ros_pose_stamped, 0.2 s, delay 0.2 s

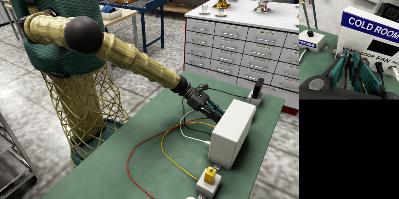R 926 7 933, 90 0 -43, 0 -100 0, 13. Camera 1130 -725 1583, -50 62 -60, 81 59 -6
pose: {position: {x: 0.9258, y: 0.0069, z: 0.9333}, orientation: {x: -0.846, y: 0.000, z: -0.533, w: 0.003}}
gripper: {position: 0.0129}

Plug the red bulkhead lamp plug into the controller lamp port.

pose: {position: {x: 0.9429, y: 0.0060, z: 0.9333}, orientation: {x: -0.845, y: 0.000, z: -0.536, w: 0.003}}
gripper: {position: 0.0003}
